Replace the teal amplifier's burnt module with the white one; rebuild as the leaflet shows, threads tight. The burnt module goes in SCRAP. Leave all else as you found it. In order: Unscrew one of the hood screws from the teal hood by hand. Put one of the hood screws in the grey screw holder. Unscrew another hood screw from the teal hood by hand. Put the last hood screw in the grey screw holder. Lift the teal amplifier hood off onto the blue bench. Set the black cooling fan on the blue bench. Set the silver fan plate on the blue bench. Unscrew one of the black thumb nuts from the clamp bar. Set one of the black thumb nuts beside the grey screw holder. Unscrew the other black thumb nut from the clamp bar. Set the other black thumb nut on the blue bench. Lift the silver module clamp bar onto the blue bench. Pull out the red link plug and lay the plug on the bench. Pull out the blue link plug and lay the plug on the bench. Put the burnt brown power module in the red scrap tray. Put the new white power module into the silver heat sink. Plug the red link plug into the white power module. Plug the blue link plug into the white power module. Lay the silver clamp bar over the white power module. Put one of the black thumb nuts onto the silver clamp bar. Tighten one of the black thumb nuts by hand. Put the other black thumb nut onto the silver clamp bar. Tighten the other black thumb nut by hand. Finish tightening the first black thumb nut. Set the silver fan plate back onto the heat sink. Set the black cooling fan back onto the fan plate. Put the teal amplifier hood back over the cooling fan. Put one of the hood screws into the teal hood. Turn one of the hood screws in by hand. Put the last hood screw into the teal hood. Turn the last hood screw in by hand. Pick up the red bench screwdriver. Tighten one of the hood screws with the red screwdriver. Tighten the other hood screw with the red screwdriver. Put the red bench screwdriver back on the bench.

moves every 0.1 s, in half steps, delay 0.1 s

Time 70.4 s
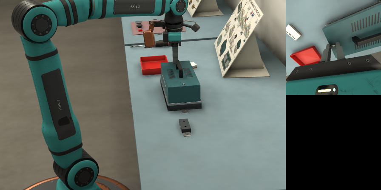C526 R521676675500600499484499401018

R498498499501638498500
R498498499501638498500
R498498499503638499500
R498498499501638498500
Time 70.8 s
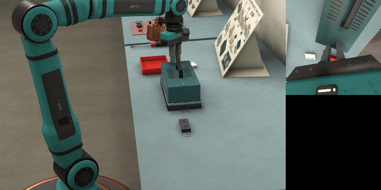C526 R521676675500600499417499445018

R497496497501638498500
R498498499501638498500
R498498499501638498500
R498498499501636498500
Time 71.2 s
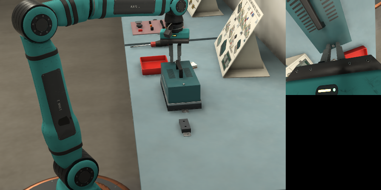C526 R521676675500600499403500524018

R498498499500636500500
R498498499501636498500
R498498499501638498500
R498498499501638498500
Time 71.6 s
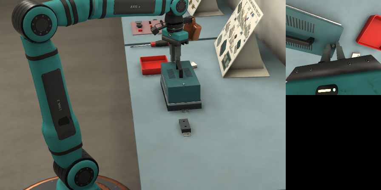C526 R521676675500600500452500587018

R498498499500638500500
R498498499500638500500
R498498499498638499500
R498496499498638499500
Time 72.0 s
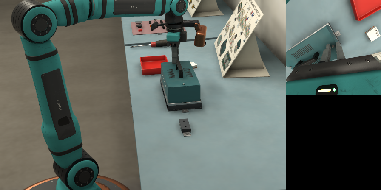C526 R521676675500600500532500595018

R498498499498638499500
R498498499500638500500
R498498499500620500500
R498498499500578500500
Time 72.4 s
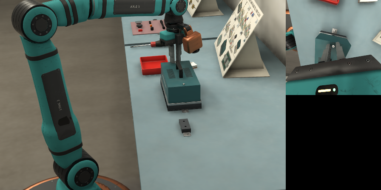C526 R521676675500600500591500541018

hold
hold
hold
R499498497500500500482
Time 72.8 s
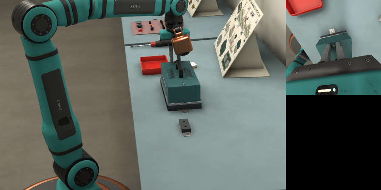C526 R521676675500600500600500507018

hold
hold
hold
R498498499500496500500
R498498499500462500500
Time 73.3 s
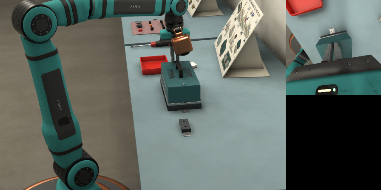C526 R521676675500600500600500507008

R498496499500418500500
R498496499500380500500
R498496499500366500500
R498496499500362500500
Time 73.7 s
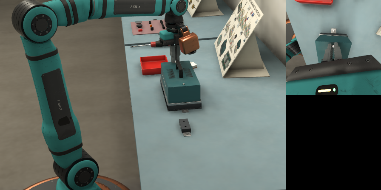C526 R521676675499600499590501544008

R500496500502362501500
R500496500502362501500
R500496500502362501500
R500496500503362499500
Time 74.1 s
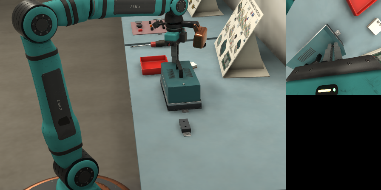C526 R521676675499600499529501596008

R500496500503362499500
R500496500502364501500
R500498500502364501500
R500496500502362501500
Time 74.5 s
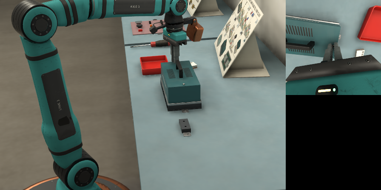C526 R521676675500600499449501586008

R499496502502362501500
R499496502502362501500
R499498502502362501500
R499498502502362501500
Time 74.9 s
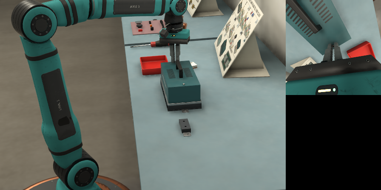C526 R521676675500600499402500521008

R499496502501362503500
R497496501499364502500
R497498501499364502500
R497498501500362500500
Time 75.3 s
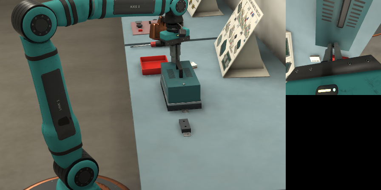C526 R521676675500600499419500442008

R497496501499362502500
R497498501499362502500
R497498501499366502500
R497498501499400502500
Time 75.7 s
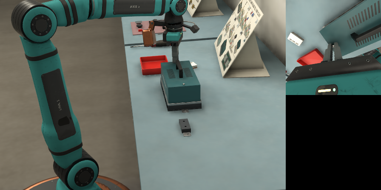C526 R521676675500600499487499401008

R497498501500444500500
hold
hold
hold
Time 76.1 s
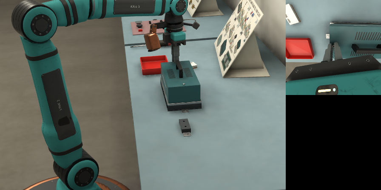C526 R521676675500600499532499405008

R498498499500502500510
hold
R498498499500504500500
R498498499502538501500
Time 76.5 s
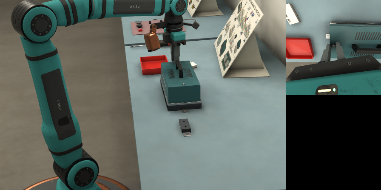C526 R521676675500600499532499405018

R498498499502582501500
R498498499500620500500
R498498499500634500500
R498498499500638500500
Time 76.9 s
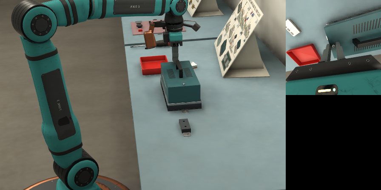C526 R521676675500600500494500400018

R498498499501638498500
R498496499501638498500
R498498499501638498500
R498498499501638498500
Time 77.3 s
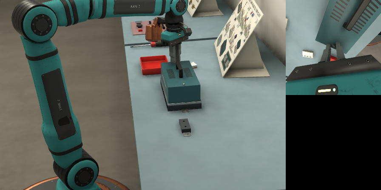C526 R521676675500600499423500437018

R499498497501638498500
R498498499501638498500
R498496499501638498500
R498498499501638498500
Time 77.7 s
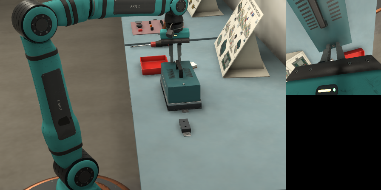C526 R521676675500600499401500514018

R498498499500636500500
R498498499500638500500
R498498499501638498500
R498498499501638498500
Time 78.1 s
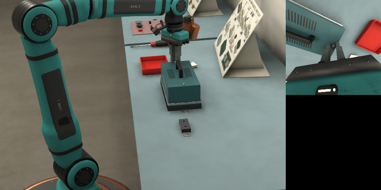C526 R521676675499600499443500582018

R496498498501636498500
R498498499500638500500
R498498499498638499500
R498498499498638499500
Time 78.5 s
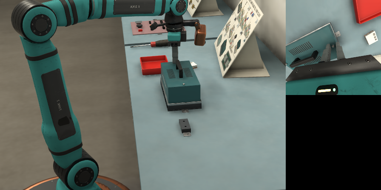C526 R521676675500600500522500598018

R498498499498638499500
R498498499500638500500
R499498497500638500500
R498498499500636500500
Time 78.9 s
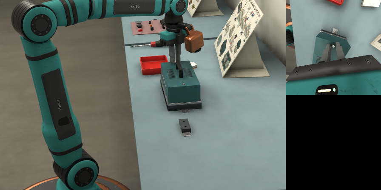C526 R521676675500600500587500549018

R498498499498634499500
R498498499500600500500
R500498500500556500500
hold
